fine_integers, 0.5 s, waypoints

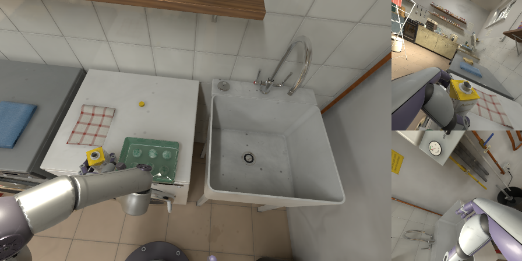R 365 -159 1157, 98 17 -13, 11 -92 -39, 106, tips 16 -12 136, 28 115 137, 6 116 138, -18 116 134. L 485 344 928, 66 56 -50, 65 -76 0, 62, tips 17 -10 137, 26 -88 138, 6 -90 138, -15 -91 134. Camera 392 -26 1593, 46 12 -88, 37 -93 6
36466,-15935,115736,-20996,2445,-17887,10560,1639,-1215,13572,2838,11469,13733,550,11575,13786,-1762,11578,13387,48502,34406,92804,-23029,-8433,-13366,6227,1700,-1016,13700,2584,-8807,13792,550,-8977,13804,-1536,-9080,13383

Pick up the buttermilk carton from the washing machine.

36465,-15938,115735,-20996,2445,-17886,10560,1639,-1214,13573,2838,11469,13733,550,11575,13786,-1762,11577,13388,48480,34434,92805,-23029,-8432,-13365,5318,1636,-1774,13699,2578,-8841,13795,550,-8591,13809,-1493,-8111,13386
